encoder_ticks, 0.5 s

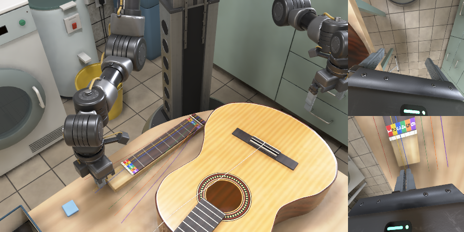R joints 20 13 38 75 -14 -99 47, 465 -546 793, 0 0 -100, 95 30 0, 4. L joints 17 -6 -9 92 -10 -110 19, 506 153 838, 0 0 -100, 0 100 0, 110. Torso joints 835. Base. Camera 1002 -568 1589, -62 28 -74, 41 91 -1
2272,2196,2479,2904,1883,921,2584,4,2245,1978,1949,3090,1940,798,2266,110,835,0,0,2048

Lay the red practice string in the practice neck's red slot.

2249,2179,2513,2980,1890,876,2578,9,2245,1978,1949,3091,1940,797,2266,110,835,0,0,2048
